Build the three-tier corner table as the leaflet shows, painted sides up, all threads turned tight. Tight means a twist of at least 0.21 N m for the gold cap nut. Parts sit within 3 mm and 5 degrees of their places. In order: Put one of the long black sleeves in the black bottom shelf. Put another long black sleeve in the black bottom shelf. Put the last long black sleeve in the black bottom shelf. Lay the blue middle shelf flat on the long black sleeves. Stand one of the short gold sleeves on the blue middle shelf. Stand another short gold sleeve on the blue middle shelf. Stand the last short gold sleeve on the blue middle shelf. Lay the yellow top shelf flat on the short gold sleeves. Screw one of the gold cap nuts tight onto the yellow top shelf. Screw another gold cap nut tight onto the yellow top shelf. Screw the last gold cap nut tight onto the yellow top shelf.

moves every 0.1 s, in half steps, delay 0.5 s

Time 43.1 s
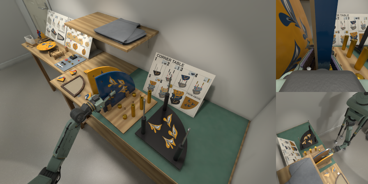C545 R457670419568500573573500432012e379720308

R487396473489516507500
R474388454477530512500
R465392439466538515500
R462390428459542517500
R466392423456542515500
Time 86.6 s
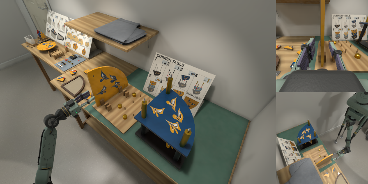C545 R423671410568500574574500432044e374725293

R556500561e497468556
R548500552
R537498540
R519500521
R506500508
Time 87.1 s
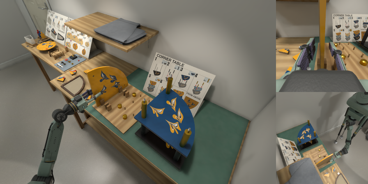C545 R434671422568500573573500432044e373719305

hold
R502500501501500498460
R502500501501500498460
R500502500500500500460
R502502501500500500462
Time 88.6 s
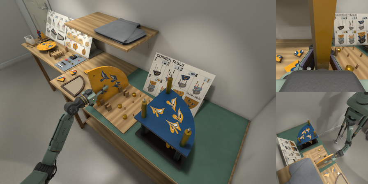C545 R443671432568500573573500432012e374714312

R499422486499506492500
R497422473492514485500
R497416455481526476500e472464523
R497396439474532469500e468456528
R506386429467538464500e477454533
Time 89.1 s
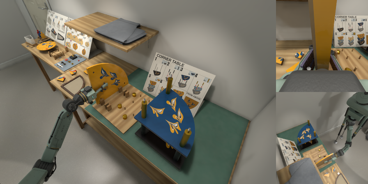C545 R443661432568501573573500432012e372709318

R518382426464540462500e490454536
R533384434464538462500e503452539
R545386438465536464500
R562392446465534467500
R574402453467532471500
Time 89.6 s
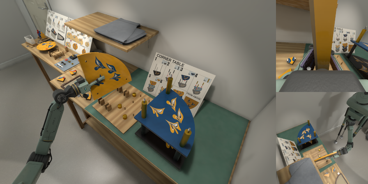C545 R443639422581500558557476421012e366699325

R590408456465530476500
R599416458466530479500e547448543
R608428460466530484500
R613442463468532491500
R618460461470532498500
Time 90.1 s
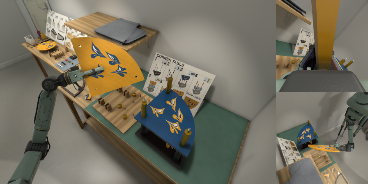C545 R454611406594489531517437424012e370686336

R620476458469536502500e576448528
R624496454469542508500e583448523
R620514452471546512500e586452516
R616532447472550518500e597454510
R608544448472552521500e601456499
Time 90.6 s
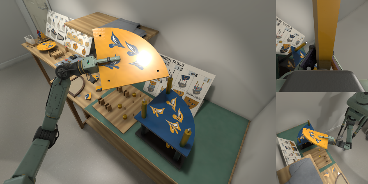C545 R481593395598483507490416447012e386672347

R599558446472552521500
R591568449473548519500
R576572457477542517500
R557570464484534513500
R530560481491518508500
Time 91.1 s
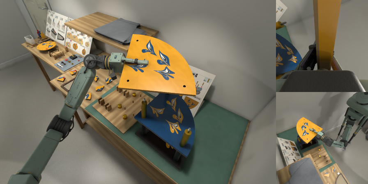C545 R512596382595493469486404477012e410657351

R511546493
R500526500
hold
hold
hold
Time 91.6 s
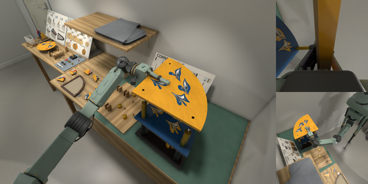C545 R531614370576498435497400500012e432650346

R499498502497502497500
R497502500
R497504497497502500500
R497508497497502500500
R497508497
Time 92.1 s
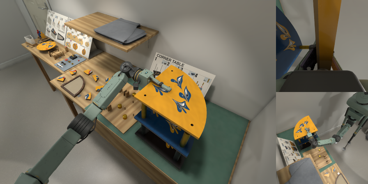C545 R532619370575499434498400500012e432653346

R498510499
R497508500
R498508499
R500510500
R500510500
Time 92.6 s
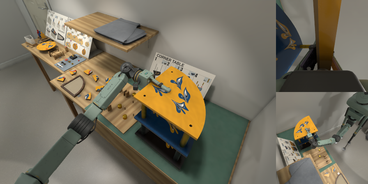C545 R531621370574498433499400502012e432654345

R500510500
R498510499
R500512500
hold
R498496499500502500500
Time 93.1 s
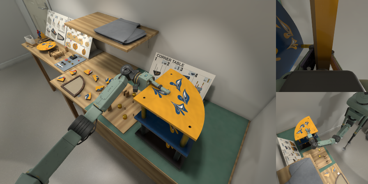C545 R531624370574497433498400503012e432656345

R498496499
hold
hold
hold
R497494497
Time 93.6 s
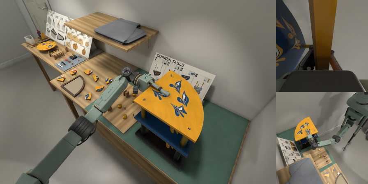C545 R531627370574498433499400502012e432657345

hold
hold
hold
R498506499e494502500
R498512499
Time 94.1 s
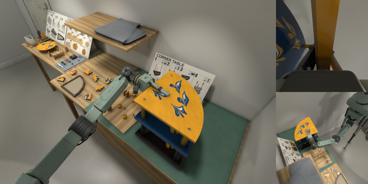C545 R531627370574499433500400502012e431657345

R498512499
hold
hold
R500498500498502499500
hold
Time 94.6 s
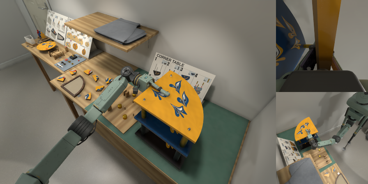C545 R531628370574498433499400502012e430658345

hold
R498498499
R500498500
hold
hold
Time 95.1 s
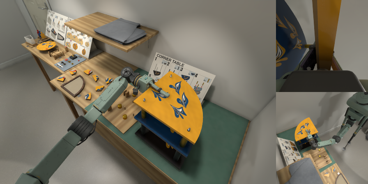C545 R531628370574499433499400501012e431657345

hold
R498498499498500499528
R498500499500500500500
hold
hold
hold
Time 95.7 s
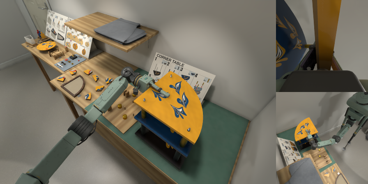C545 R531628370574499433499400501012e431657345

hold
hold
hold
hold
hold
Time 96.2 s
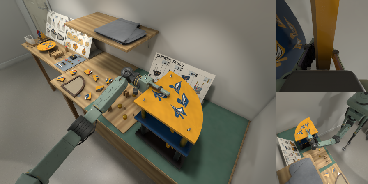C545 R531628370574499433499400501040e431657345

R502500501
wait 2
R497502503
R481502516
R460502531
R439502550497500500500
R430502561499500502500
R416504567500498503500
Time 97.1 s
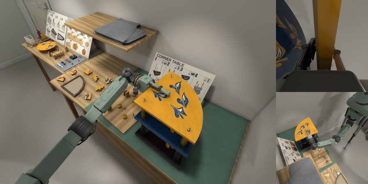C545 R531628370574499433499400501040e431657345

R399504569502498507500
R388508560504496511500
R385510549507492516500
R391516525509490521500e395538515
R397520507510488525500
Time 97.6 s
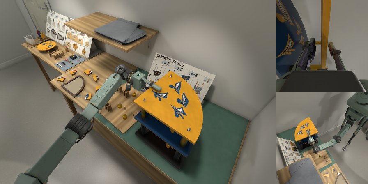C545 R518629382574498433500400502040e427650348

R404522486509486529500
R410524467511482533500
R410528452511480536500
R410532433513478540500e377546471
R414536419513476546500e381530467
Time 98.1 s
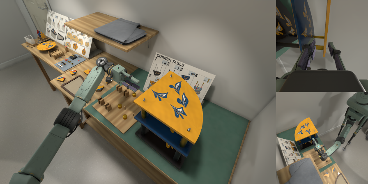C545 R490632394578512438513401497040e406653352

R416540407512476550500e388518462
R419546407508476555500e398496463
R424556411503478564500e402456466
R428568418498478570500e404416468
R433586427497476577500e412384467
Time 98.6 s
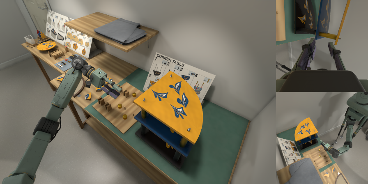C545 R467639383579543456544411492040e375666346

R437600435500472579500e435380471
R443602443514472573500
R451596450525476563500e477418483
R459578459526484549500e489416485
R471554470521492534500e499432492
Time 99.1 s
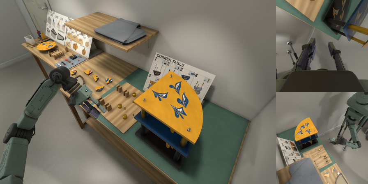C545 R447654360552581475584446502040e349653337

R485530484513498516500e501468496
hold
hold
hold
hold
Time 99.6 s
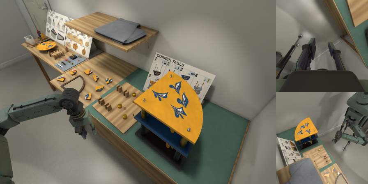C545 R434678347505600497598496518040e343632333

hold
B503499500
B511496500
B524491500
R502502501 B537486500
B547483500
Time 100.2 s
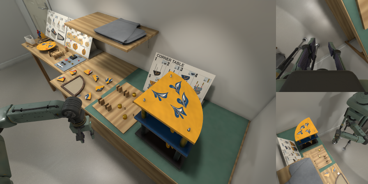C545 R432680346501600501598499518040e343631333

B554480501
B559478501
B563477501
B562478500
B558479500
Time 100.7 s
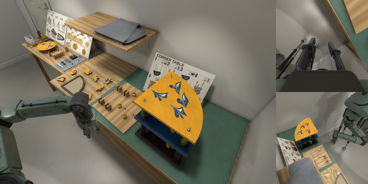C545 R443680356501600501598499518040e354631343

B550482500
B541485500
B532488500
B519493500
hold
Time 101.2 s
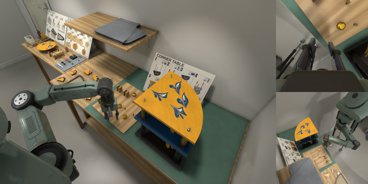C545 R466680381501600500598499519040e377631367

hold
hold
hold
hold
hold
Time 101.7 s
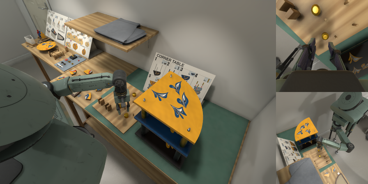C545 R477680391501600500598499519040e388631377

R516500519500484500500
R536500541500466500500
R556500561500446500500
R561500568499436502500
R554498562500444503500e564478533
